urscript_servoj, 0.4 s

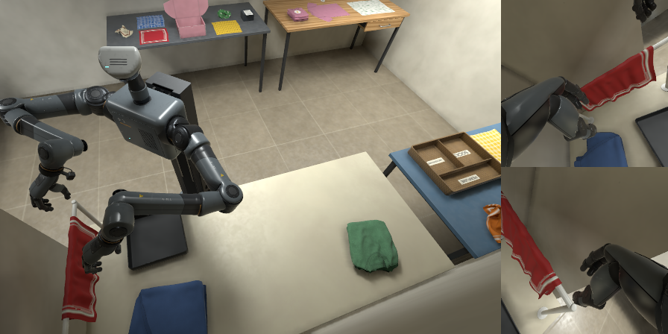R joints 81 63 -65 136 65 -104 108, 493 -87 418, -1 -1 -100, 93 -38 0, 44, tips 17 17 123, 26 77 125, 6 77 124, -15 77 121. L joints 38 69 -17 121 79 -78 14, 560 215 419, 0 0 -100, -81 58 0, 44, tips 17 -17 124, 26 -77 125, 6 -77 125, -15 -77 121. Torso joints 777. Base. Camera 589 706 1252, -54 -23 -81, -43 90 4
servoj([1.4173, 1.0930, -1.1343, 2.3674, 1.1260, -1.8113, 1.8832]) # right
rq_move(139) # right
set_thumb([0.017, 0.017, 0.123]) # right
set_index([0.026, 0.077, 0.125]) # right
set_middle([0.006, 0.077, 0.124]) # right
set_ring([-0.015, 0.077, 0.121]) # right
servoj([0.6633, 1.1974, -0.2961, 2.1035, 1.3742, -1.3653, 0.2461]) # left
rq_move(139) # left
set_thumb([0.017, -0.017, 0.124]) # left
set_index([0.026, -0.077, 0.125]) # left
set_middle([0.006, -0.077, 0.125]) # left
set_ring([-0.015, -0.077, 0.121]) # left
set_torso([0.777])
set_base([0.000, 0.000, 0.0000])

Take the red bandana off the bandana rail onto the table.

servoj([1.4226, 1.0514, -1.1572, 2.3328, 1.1116, -1.8274, 1.9178]) # right
rq_move(138) # right
set_ring([-0.016, 0.077, 0.121]) # right
servoj([0.7649, 1.1149, -0.3926, 1.9834, 1.3333, -1.3644, 0.1993]) # left
set_ring([-0.016, -0.078, 0.121]) # left
set_base([0.000, 0.000, 0.0002])
